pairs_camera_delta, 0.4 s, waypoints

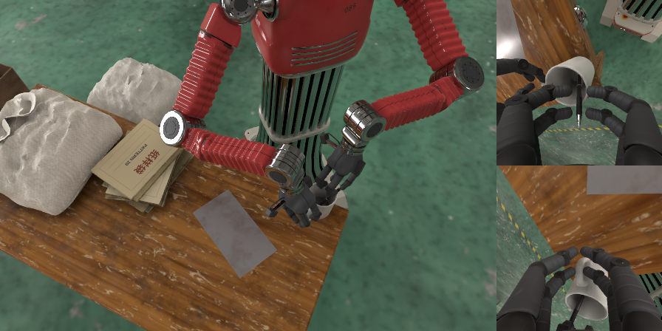R 151 141 999, 29 61 74, -60 -49 64, 2, tips 18 -9 147, 18 10 147, -18 13 148, -18 -14 147. L 233 61 1011, -15 70 70, 76 -37 53, 18, tips 18 17 130, 18 -17 130, -18 -17 130, -18 17 130. Camera 1015, -1 -50 -86

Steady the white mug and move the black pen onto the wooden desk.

R: position x=+0 y=+0 z=+0 rotation rx=-0.1 ry=+0.0 rz=-0.1 grip=-2 thumb thumb_x=+0 thumb_y=+7 thumb_z=-3 index index_x=+0 index_y=-11 index_z=-5 middle middle_x=+0 middle_y=-13 middle_z=-5 ring ring_x=+0 ring_y=+13 ring_z=-5 | L: position x=+0 y=+0 z=+0 grip=-13 thumb thumb_x=+0 thumb_y=-5 thumb_z=+0 index index_x=+0 index_y=+8 index_z=+0 middle middle_x=+0 middle_y=+8 middle_z=+0 ring ring_x=+0 ring_y=-8 ring_z=+0
